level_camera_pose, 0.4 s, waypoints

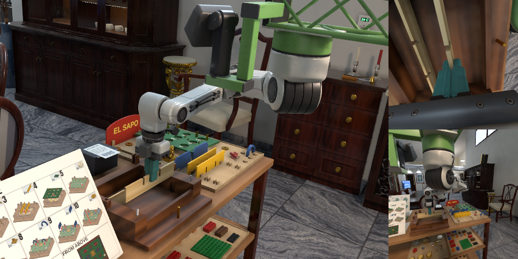R -86 597 1175, 0 100 0, 84 0 -54, 5. Base. Camera 720, 3 35 94, 100 -8 0
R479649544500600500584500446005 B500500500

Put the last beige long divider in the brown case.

R478652544500600500584500446000
